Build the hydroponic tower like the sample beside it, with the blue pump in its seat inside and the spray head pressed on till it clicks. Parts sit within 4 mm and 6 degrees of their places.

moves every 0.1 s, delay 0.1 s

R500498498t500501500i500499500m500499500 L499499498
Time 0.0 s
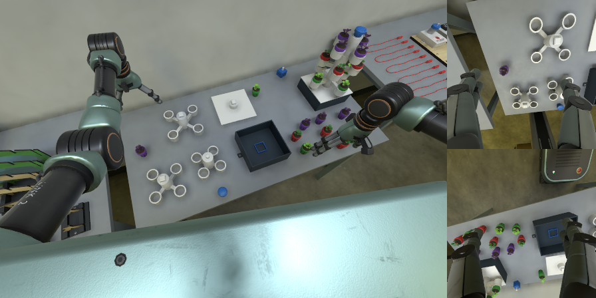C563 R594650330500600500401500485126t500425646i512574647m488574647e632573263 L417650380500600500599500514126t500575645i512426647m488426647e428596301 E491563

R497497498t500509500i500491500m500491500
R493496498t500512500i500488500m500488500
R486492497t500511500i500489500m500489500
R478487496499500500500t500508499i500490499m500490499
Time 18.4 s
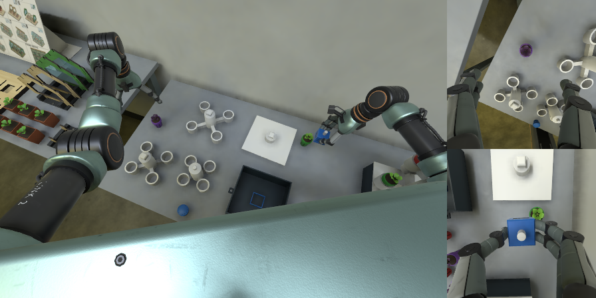C563 R592662348475596509538501593036t500473645i512526646m488526646e619597264 L416650379499600499599501514126t500575645i512426647m488426647e427596300 E491563

B486525498
hold
hold
hold
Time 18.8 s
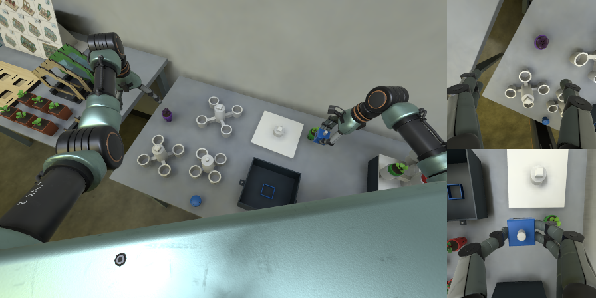C563 R594660350476597510538499593036t500473645i512526646m488526646e622598267 L418650381501600500599499514126t500575645i512426647m488426647e431596303 E491563

hold
hold
hold
hold
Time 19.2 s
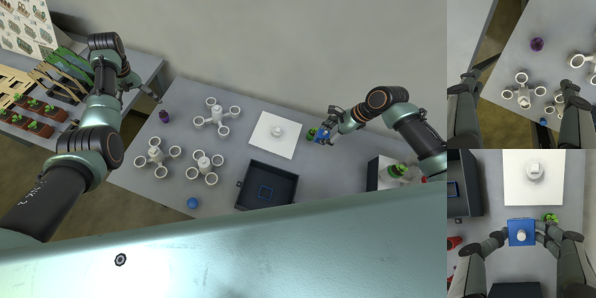C563 R592662348475596510538501593036t500473645i512526646m488526646e618598263 L417650379500600499599501514126t500575645i512426647m488426647e427596300 E491563

hold
hold
hold
R494500494
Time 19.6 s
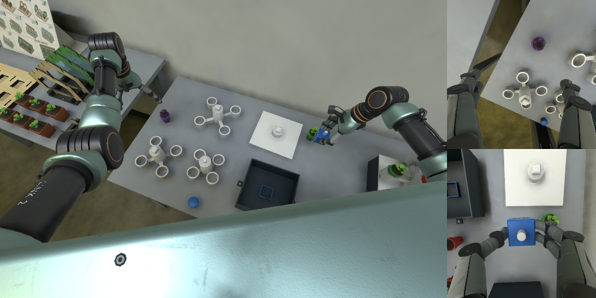C563 R593661349475596510538500593036t500473645i512526646m488526646e620598264 L417650380500600500599500514126t500575645i512426647m488426647e428596301 E491563

R487502488
R478505480
R471506474500499499500
R465507468
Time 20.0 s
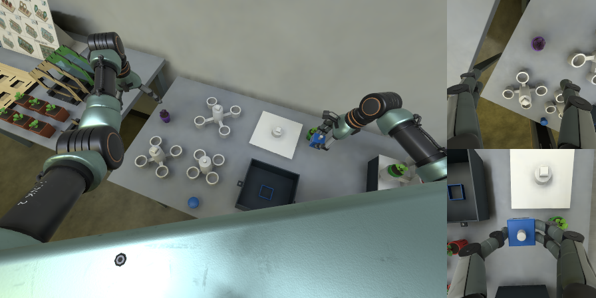C563 R589663345475596510538500593036t500473645i512526646m488526646e620598261 L417650380500600500599500514126t500575645i512426647m488426647e428596301 E491563

R460507464
R458508462
R456508461499500500500
R458509462
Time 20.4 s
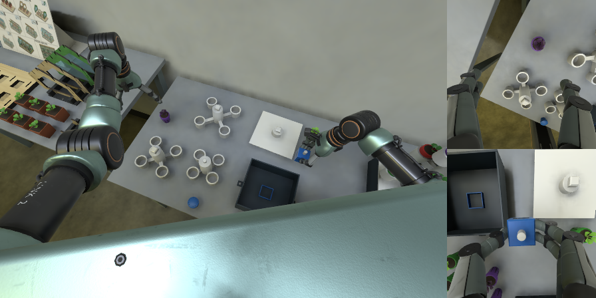C563 R571667329476597510537500593036t500473645i512526646m488526646e617603252 L417650380500600500599500514126t500575645i512426647m488426647e428596301 E491563

R459511462
R460515463
R461518464
R464524466500500501500
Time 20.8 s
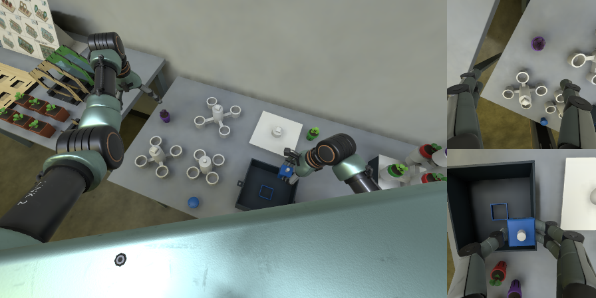C563 R556672316476597509537500593036t500473645i512526646m488526646e601616238 L417650380500600500599500514126t500575645i512426647m488426647e428596301 E491563

R469528471
R478530479
R488525489
R495518495
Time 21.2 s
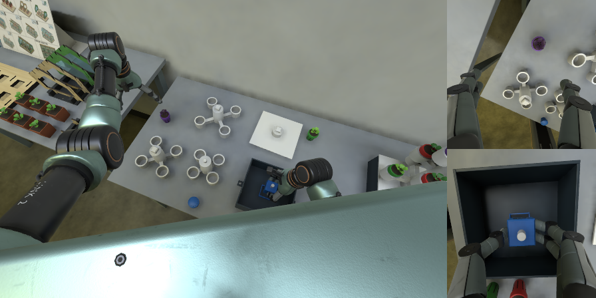C563 R544683305476597509537500593036t500473645i512526646m488526646e577623223 L417650380500600500599500514126t500575645i512426647m488426647e429595301 E491563

R499510498
R500503499
hold
hold
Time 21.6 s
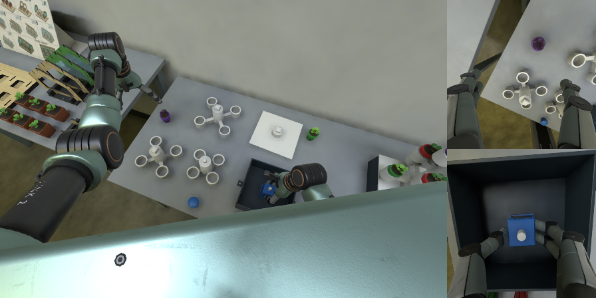C563 R542688304476597509537501593036t500473645i512526646m488526646e573623221 L417650380500600500599500514126t500575645i512426647m488426647e428595301 E491563

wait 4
R501500500
hold
hold
hold
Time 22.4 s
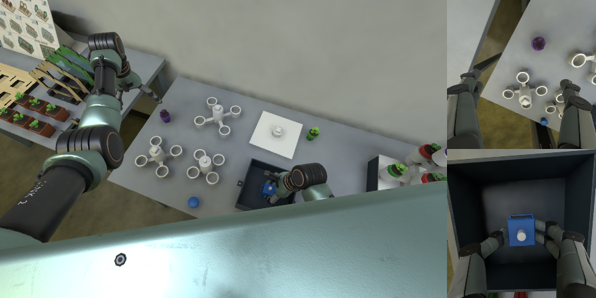C563 R543688304476597509537501593036t500473645i512526646m488526646e573623221 L417650380500600500599500514126t500575645i512426647m488426647e428595301 E491563

R500500499
R499502500501499499500
R499504500
R499504500
R500504500
